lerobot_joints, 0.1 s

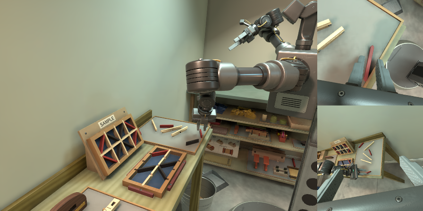R joints 127 43 -59 143 -73 10 14, 392 -109 452, 56 60 -58, 42 -80 -42, 110. L joints 97 58 -116 137 -47 -17 -82, 403 240 50, 21 -38 -90, -88 -48 0, 22. Torso joints 727. Camera 32 1214 509, 52 -79 -32, -83 -55 2
{"right_j1.pos": 127.1, "right_j2.pos": 42.8, "right_j3.pos": -59.2, "right_j4.pos": 143.0, "right_j5.pos": -73.4, "right_j6.pos": 10.4, "right_j7.pos": 14.1, "right_grip.pos": 100, "left_j1.pos": 97.3, "left_j2.pos": 58.2, "left_j3.pos": -116.1, "left_j4.pos": 136.5, "left_j5.pos": -47.2, "left_j6.pos": -16.7, "left_j7.pos": -82.2, "left_grip.pos": 20, "t1.pos": 727.3}

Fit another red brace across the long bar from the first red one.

{"right_j1.pos": 127.1, "right_j2.pos": 42.8, "right_j3.pos": -59.3, "right_j4.pos": 143.0, "right_j5.pos": -73.4, "right_j6.pos": 10.4, "right_j7.pos": 14.0, "right_grip.pos": 100, "left_j1.pos": 96.7, "left_j2.pos": 58.1, "left_j3.pos": -116.1, "left_j4.pos": 136.1, "left_j5.pos": -46.8, "left_j6.pos": -17.0, "left_j7.pos": -82.8, "left_grip.pos": 20, "t1.pos": 727.3}
